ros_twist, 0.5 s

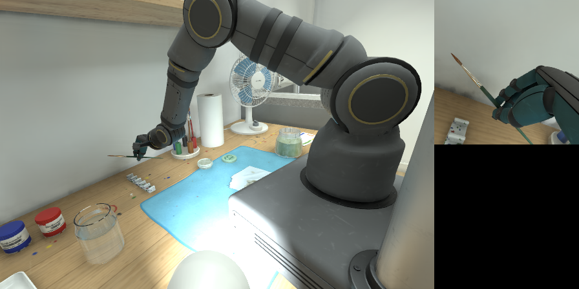R 615 221 840, 40 32 -86, 92 -10 39, 2, tips 13 32 105, 20 47 105, 6 45 106. Base. Camera -58 366 1128, 75 -54 -39, -60 -80 -6

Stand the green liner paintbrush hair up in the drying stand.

twist: {linear: {x: 0.029, y: -0.026, z: 0.022}, angular: {x: 0.41, y: -0.35, z: -0.43}}
gripper: {position: 0.000}
thumb: {thumb_x: 0.000, thumb_y: 0.000, thumb_z: 0.000}
index: {index_x: 0.000, index_y: 0.000, index_z: 0.000}
middle: {middle_x: 0.000, middle_y: 0.000, middle_z: 0.000}
cmd_vel: {linear: {x: 0.000, y: 0.000}, angular: {z: 0.000}}
